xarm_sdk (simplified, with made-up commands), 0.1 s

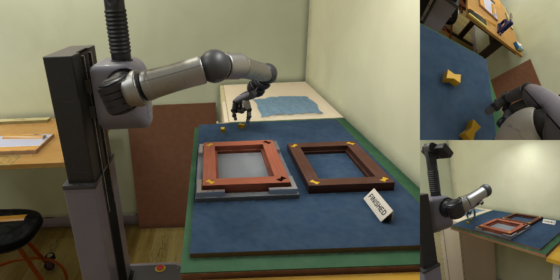R 439 121 49, 0 0 -100, -78 63 0, 26, tips 12 12 105, 13 66 106, 5 37 62, -8 34 55. Base. Camera 338 -1190 493, -1 93 -37, 100 0 -4
arm.set_servo_cartesian([439.0, 120.9, 48.8, 179.8, 0.0, -129.0])
arm.set_gripper_position(279)
arm.move_thumb(12.5, 12.4, 104.9)
arm.move_index(13.0, 66.4, 105.7)
arm.move_middle(5.3, 36.5, 62.3)
arm.move_ring(-8.2, 33.5, 55.4)
base.move(0.0, 0.0, 0.0)

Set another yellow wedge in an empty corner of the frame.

arm.set_servo_cartesian([439.1, 120.8, 46.3, 179.8, 0.1, -128.9])
arm.set_gripper_position(265)
arm.move_thumb(12.6, 14.8, 104.9)
arm.move_index(12.5, 64.0, 105.7)
arm.move_middle(5.3, 36.6, 61.9)
arm.move_ring(-8.2, 33.5, 55.5)
base.move(0.0, 0.1, 0.0)
